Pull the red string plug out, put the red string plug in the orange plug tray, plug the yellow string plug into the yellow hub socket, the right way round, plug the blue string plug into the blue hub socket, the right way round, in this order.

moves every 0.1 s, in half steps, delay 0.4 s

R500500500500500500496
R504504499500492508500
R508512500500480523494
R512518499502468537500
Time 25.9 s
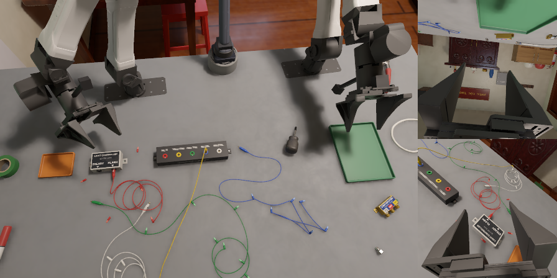C565 R440651314551548428443457430075 L602652324507542410600499507075

R512522497501460546493
R510524497497456549500
R508524498497454549494
R504522499497454549500
R499520498497452547494
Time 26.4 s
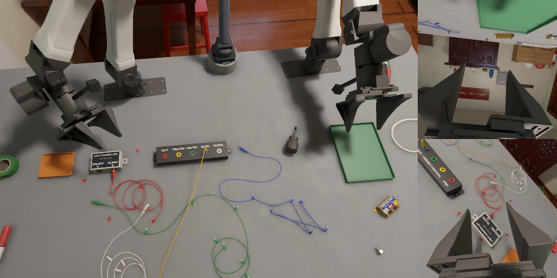C565 R443654314553559439467447422058 L602652324507542410600499507075

R497518497497450547500
R495516497496448545494
R493512496496448545500
R488510495496448543494
R488508493496446543500
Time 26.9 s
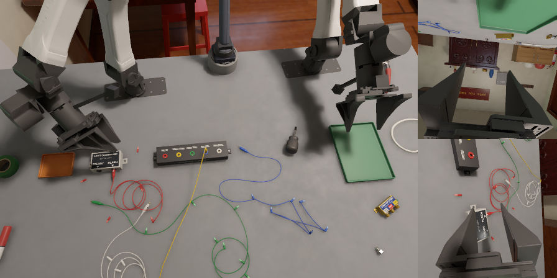C565 R444660315546578457523443421046 L602652324507542410600499507075

R487506491496446543496
R486502487497446540500
R483502484497444540500
R483504478495444541500
R484504471493444541500
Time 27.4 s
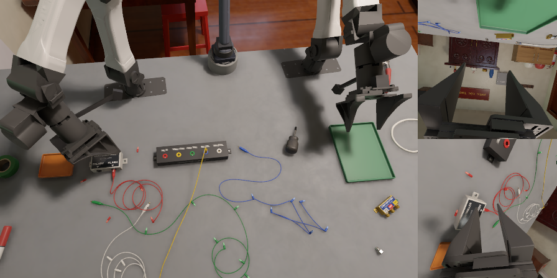C565 R442662314532590471572457446030 L602652324507542410600499507075

R484504467495446539500
R485506463494448537500
R491516467496456530500
R495532474500468521500
R497540482499482513500
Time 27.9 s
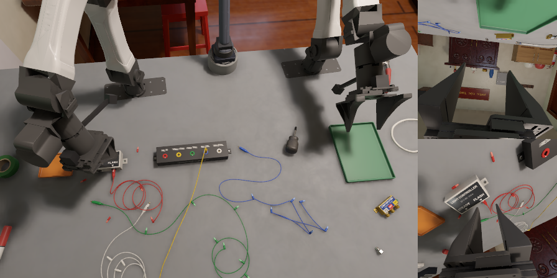C565 R438663310514597478597483484030 L602652324507542410600499507075

R497540490500492508500
R499530498
R500520500
hold
hold
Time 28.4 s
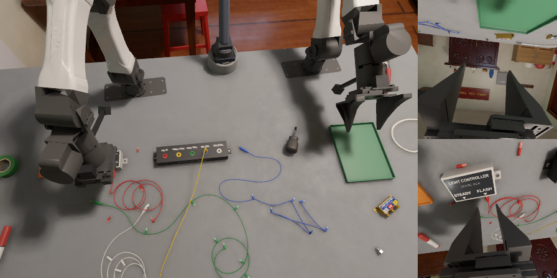C565 R437669304501598479599501511030 L602652324507542410600499507075

R499512502502498501495
R500520500502500501500
R503530497501502502493
R503536497500504500500
R503536497
R503530497
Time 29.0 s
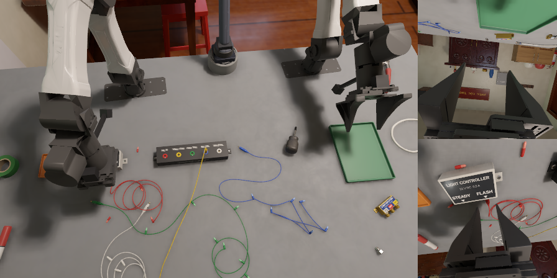C565 R437671304501598480599501512025 L602652324507542410600499507075

R501524498
R500518500
hold
hold
R501510502502500501479
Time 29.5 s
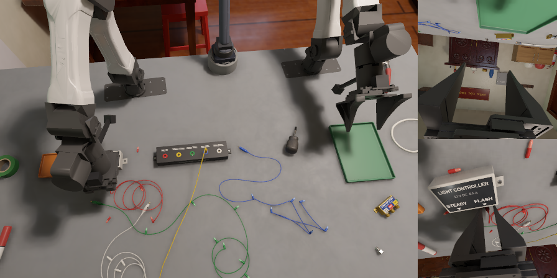C565 R437676303501598479600501510021 L602652324507542410600499507075

hold
hold
hold
hold
hold
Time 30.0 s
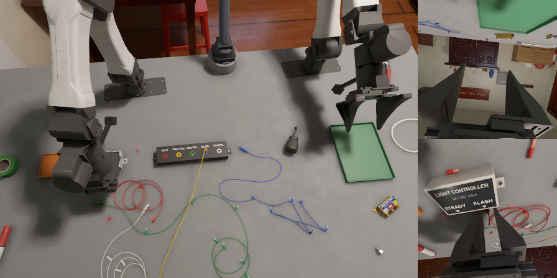C565 R437677303501598479600501510007 L602652324507542410600499507075

R502498470489500499500
R501490439477500498500
R504480412465498500500
R505472388454498499500
R506470382454498499500
R507472409466498497500
R509486452483498499500
R508496477493498498500
hold
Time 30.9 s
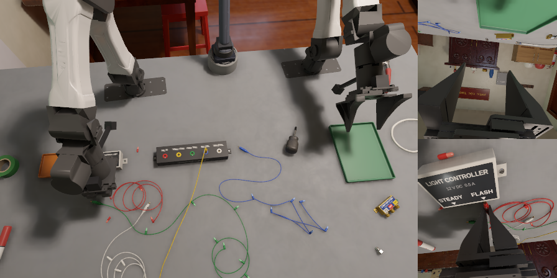C565 R437675292501594465599503510006 L602652324507542410600499507075

hold
hold
R468498503505490503500
R431498520514480506500
R406496533520472505500
R399492539520468503500
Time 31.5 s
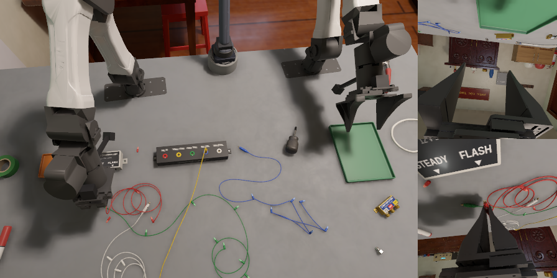C565 R437674288501591460599503511006 L602652324507542410600499507075

R397488546519464501500
R402486551516464498500
R406486556514462492500
R416490555512464490500
R437508547505472490500
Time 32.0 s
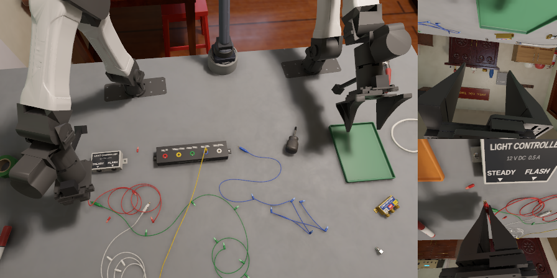C565 R421673294503595470596506528006 L602652324507542410600499507075

R460526534502480491500
R481534520502488493500
R496536514
R503528510
hold
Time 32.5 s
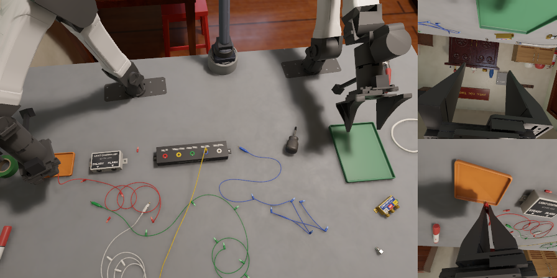C565 R398671308513597482583499556006 L602652324507542410600499507075

hold
hold
R502516501502500499500
R502524501502500501500
R502526501502502501500
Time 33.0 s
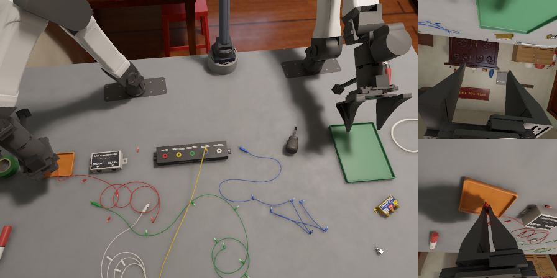C565 R397675310515597484581497559006 L602652324507542410600499507075

R502522501
R502518501502500501500
R502514501502500501513
hold
hold
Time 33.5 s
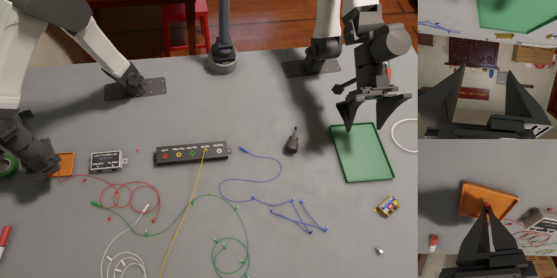C565 R397677310514598484581498558006 L602652324507542410600499507075

R504512505
hold
hold
R496484507502500499500
R492456509501500502500
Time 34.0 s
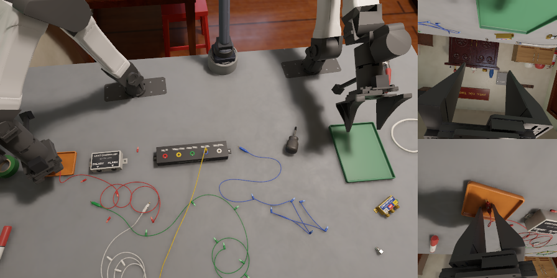C565 R397678309514598483581499558019 L602652324507542410600499507075

R501432502
R512422490496500507500
R538438474495502510500
R571460463495500510503
R591478461496500509500
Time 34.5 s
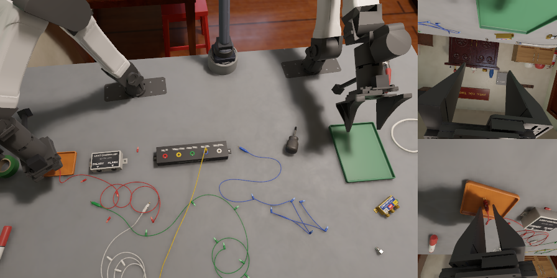C565 R397674311515598485581496559019 L602652324507542410600499507075

R600486465495502510500
R609490475495502510500
R613490482492502509500
R611492489490502507500
R613492495488502503503
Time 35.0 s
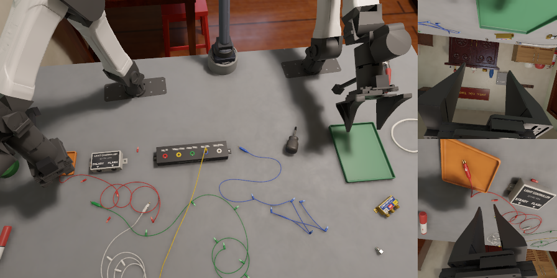C565 R414664302509598482581503558022 L602652324507542410600499507075

R614492505488504501500
R615490511485504500500
R613492518485504498500
R611492524484502496500
R609494533486502494500
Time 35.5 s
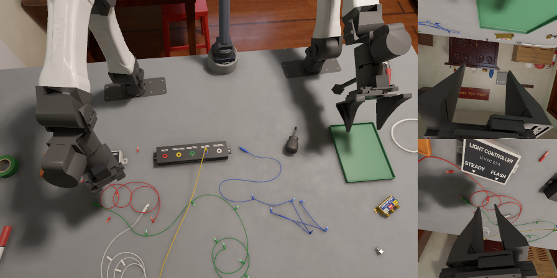C565 R439663299506597477581509557025 L602652324507542410600499507075

R609492540485502492500
R604492545487504489500
R602494552487504485503
R594496558489502482500
R586500561489502484500
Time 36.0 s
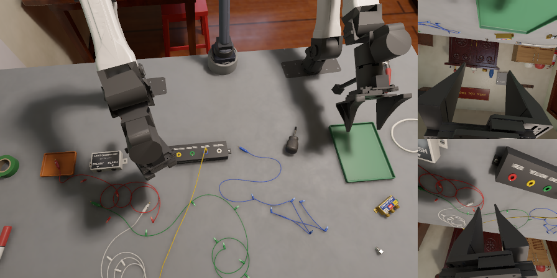C565 R471662305510593466583511555025 L602652324507542410600499507075

R570512547492502488500
R551526527496502493500
R526530505497504497500
R510530493
R500524492501504502500
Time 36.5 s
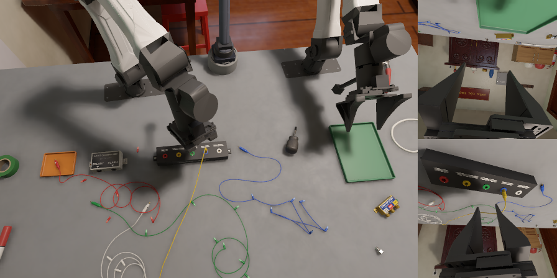C565 R493662318522589459584504553028 L602652324507542410600499507075

hold
hold
hold
R503520497502500499495
R511530495503500497494
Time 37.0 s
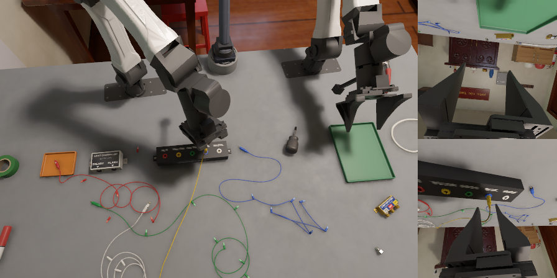C565 R497666318523588458585503552028 L602652324507542410600499507075

R510534493
R506528492
R502520493502500499500
R499516496502498499500
hold
hold
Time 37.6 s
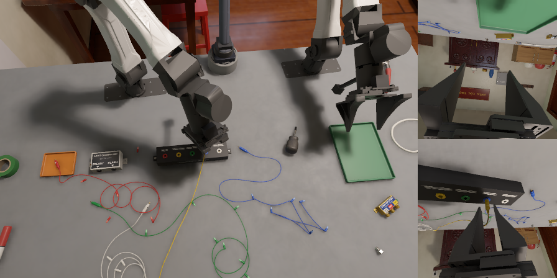C565 R499670317524588459585501553022 L602652324507542410600499507075

hold
R498510501502498501478
hold
hold
hold
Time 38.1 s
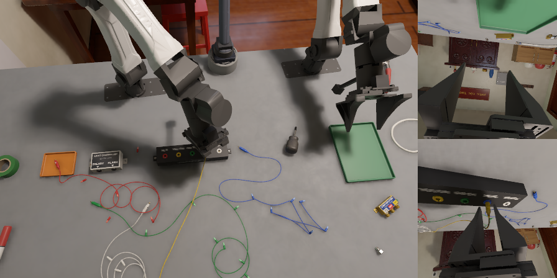C565 R499671316525588459585501553022 L602652324507542410600499507075

R498508499501500502500
hold
hold
R508488485495502495500
R519468474487502489500
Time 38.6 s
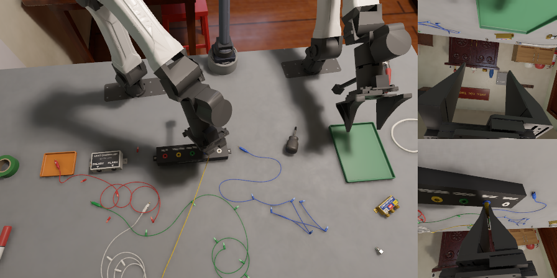C565 R499671316525588459585501553006 L602652324507542410600499507075

R524456468484502486500
R527446463480502483500
R529442463
R531438462479502483500
hold
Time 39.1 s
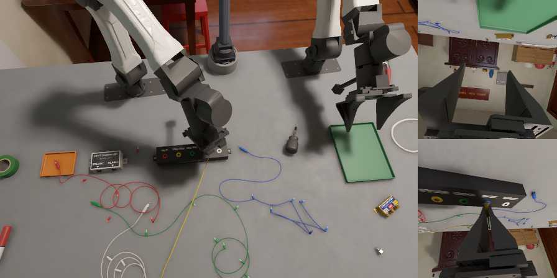C565 R500671316525588459585501553006 L602652324507542410600499507075

R528442461
hold
hold
R514476477
hold
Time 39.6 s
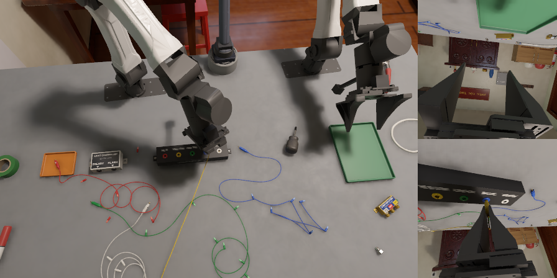C565 R500668315527586457585500553006 L602652324507542410600499507075

hold
R488484487495500497500
R454494499503498503500
R425498507508498506500
R410502511510500507500
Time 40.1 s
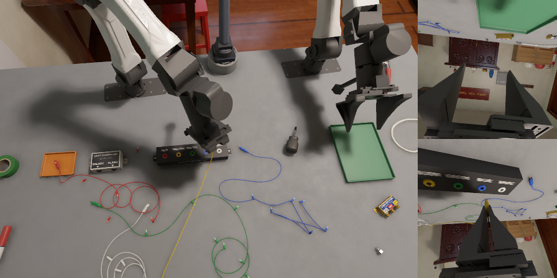C565 R502665314529584454585499553006 L602652324507542410600499507075

R414504512510500505500
R427508515508498506500
R452514514
R477518507504498501500
R491516505
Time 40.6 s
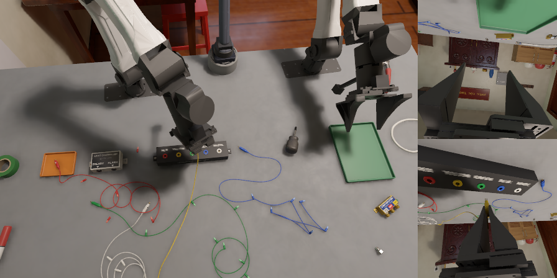C565 R489664313526586457585500553006 L602652324507542410600499507075

R498510501
hold
hold
hold
R500508500
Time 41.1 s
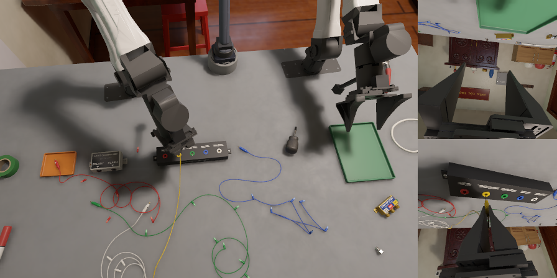C565 R481667314525588460584501554006 L602652324507542410600499507075

R500512500499500498500
R501518504501500498500
R502520506503502497500
R501518504
R500514500
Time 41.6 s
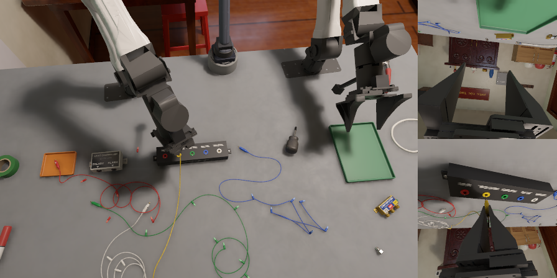C565 R481667314525588459584501554006 L602652324507542410600499507075

hold
hold
hold
hold
hold
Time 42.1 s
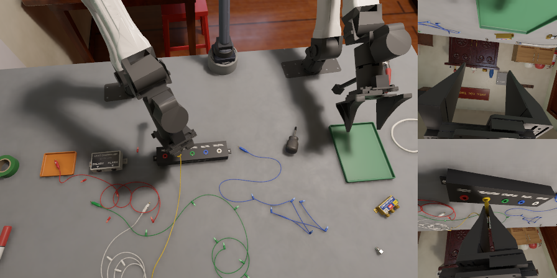C565 R481669315525588459585500553006 L602652324507542410600499507075

hold
R488516508506502507500
R475524515510504512500
R468536534517502516500
R467546553525500516500
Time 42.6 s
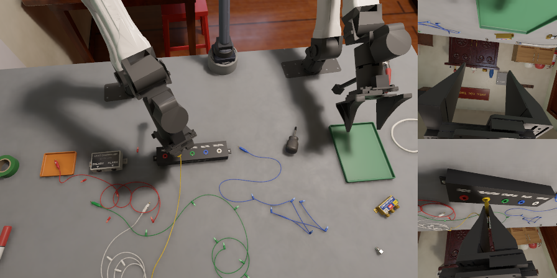C565 R481669315525588459585500553006 L602652324507542410600499507075

R479548556527498509500
R493548554528496502500
R507540548524494497500
R516532541523494491500
R526528540521492488500
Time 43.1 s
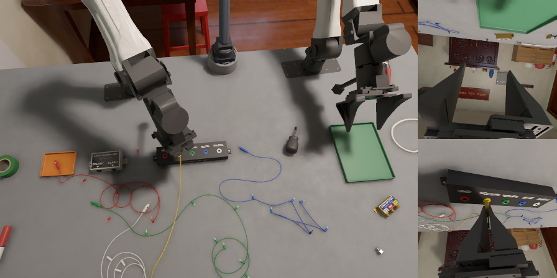C565 R481670315524588460585501553006 L602652324507542410600499507075

R531526541523492487500
R516536549525494493500
R494548560530496502500
R468562571535498515500
R445572582541500526500
